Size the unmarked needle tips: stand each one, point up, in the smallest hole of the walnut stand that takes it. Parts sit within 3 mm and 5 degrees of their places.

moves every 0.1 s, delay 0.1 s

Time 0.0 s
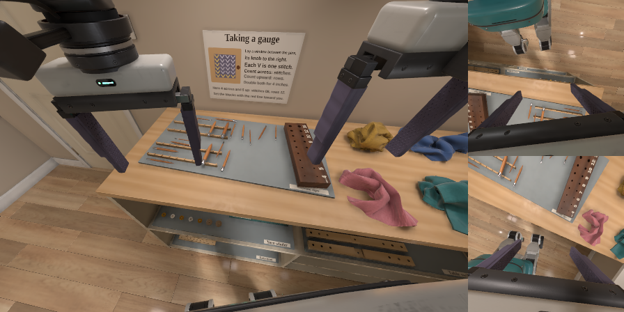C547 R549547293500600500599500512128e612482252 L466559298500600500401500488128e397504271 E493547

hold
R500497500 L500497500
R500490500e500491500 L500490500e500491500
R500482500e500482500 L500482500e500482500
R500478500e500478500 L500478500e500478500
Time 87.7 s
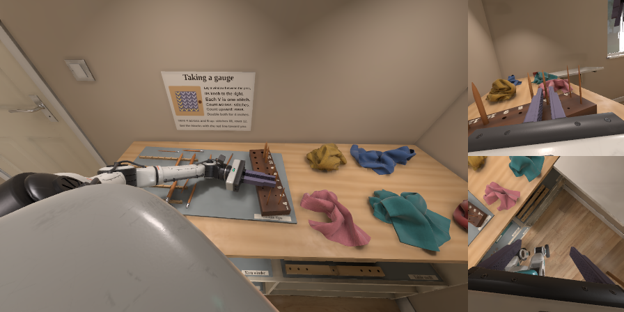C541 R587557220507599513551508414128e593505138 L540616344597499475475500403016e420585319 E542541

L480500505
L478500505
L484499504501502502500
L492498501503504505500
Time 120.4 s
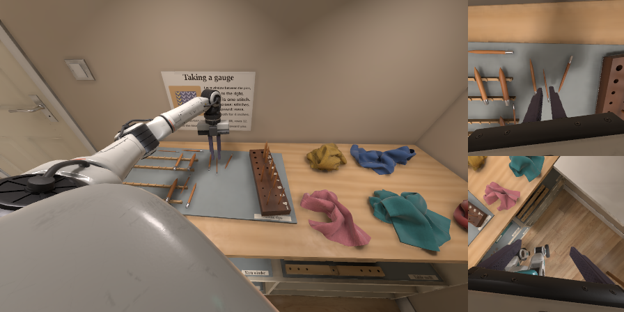C541 R587557220507599513551508414128e593505138 L480624386501598482600500508018e435564337 E542541

hold
L500500500
L500502500
L500511498
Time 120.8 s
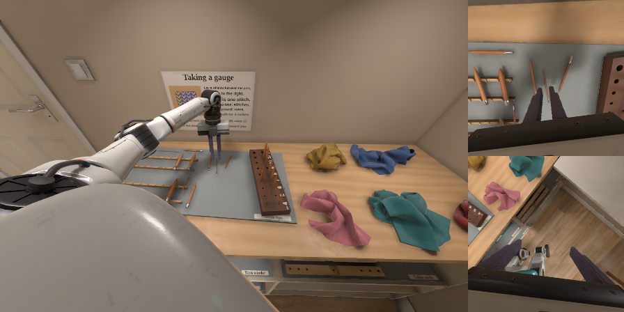C541 R587557220507599513551508414128e593505138 L479624386501598482600500508018e435564337 E542541

L500520496500499500500
L500521496
L501517497
L500511498
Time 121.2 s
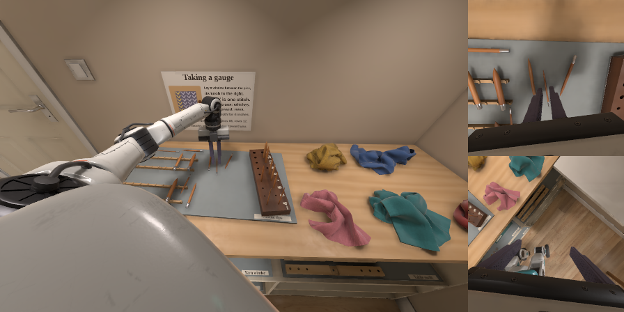C541 R587557220507599513551508414128e593505138 L479631384502598483600500509018e434567336 E542541

L500506499
hold
hold
L500500500500500500482
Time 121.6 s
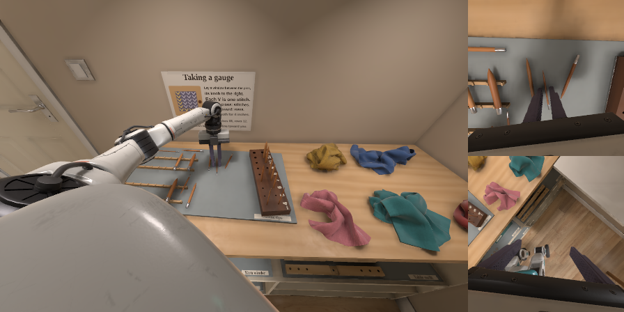C541 R587557220507599513551508414128e593505138 L480634384502598483600500509018e434568335 E542541

hold
hold
hold
hold
hold
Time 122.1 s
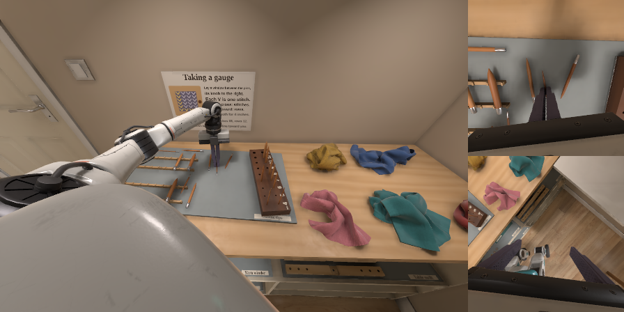C541 R587557220507599513551508414128e593505138 L480634384502598483600500509004e433568335 E542541

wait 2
L500496500
L501492499501501499500
L503486498503505496500
L504483497505509492500
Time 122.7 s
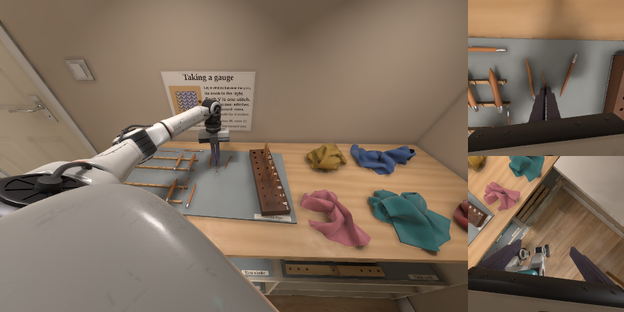C541 R587557220507599513551508414128e593505138 L480632383503599484600498507004e433567335 E542541

L505481496506511489500
L507481494506512488500
L510482493506513488500
L512482492507513488500
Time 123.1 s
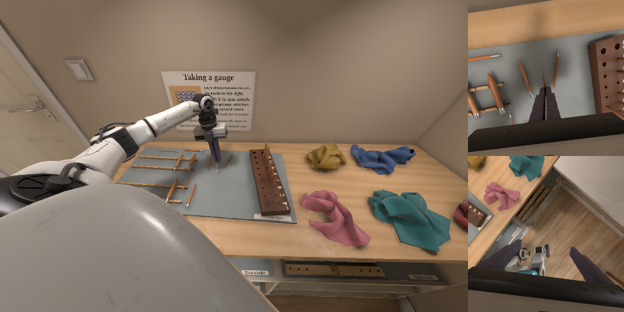C541 R587557220507599513551508414128e593505138 L482625382514599491599485491004e422564332 E542541

L513483490507512488500e478493490
L514483488506512488500
L515484488506512488500
L517484487507512488500
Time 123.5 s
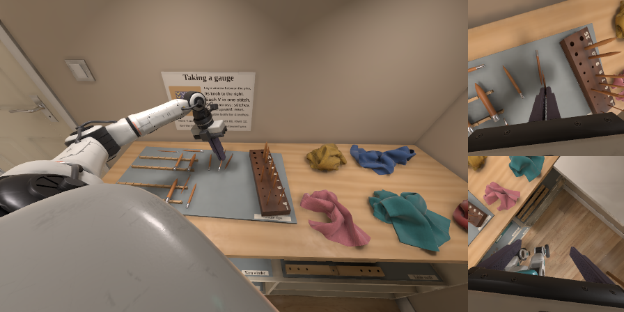C541 R587557220507599513551508414128e593505138 L488617377530595497591470471004e412561329 E542541

L518485486507512487500
L518486486506513488500
L519486485506513488500
L520487485507512488500
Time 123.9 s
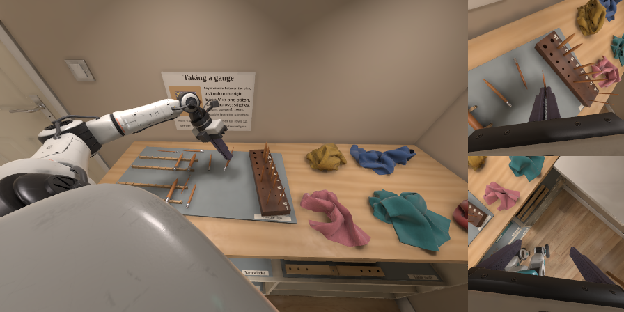C541 R587557220507599513551508414128e593505138 L497610371549587499575458448004e405555325 E542541

L520488484507512488500
L521488483507512488500
L521489483507512488500
L521490483506513488500
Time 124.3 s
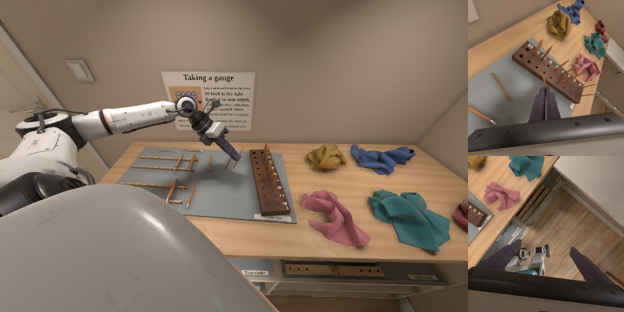C541 R587557220507599513551508414128e593505138 L504605364562579499558453433004e401550323 E542541

L522490483506513488500
L522492483507512488500
L521493484507512488500
L521494484507512488500
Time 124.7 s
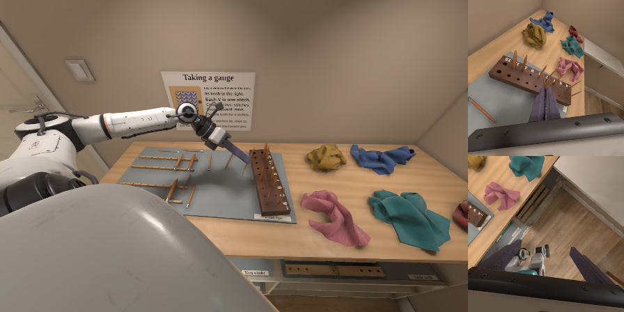C541 R587557220507599513551508414128e593505138 L514601357574567493535453419004e400551322 E542541

L520495483507512488500
L520496483507512488500
L519496485507513488500
L519497486507513488500
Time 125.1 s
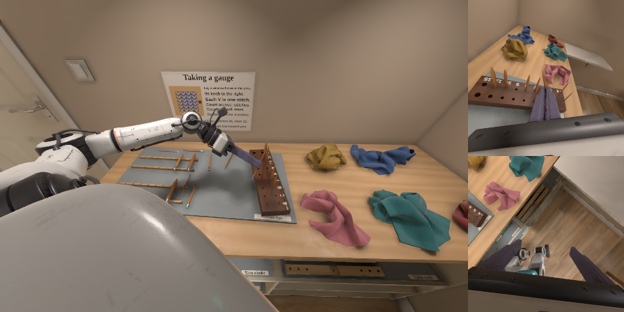C541 R587557220507599513551508414128e593505138 L524598349584552484508459409004e402562321 E542541

L518499486506512488500
L517500486507512488500
L515502487507512488500
L514503488507512488500
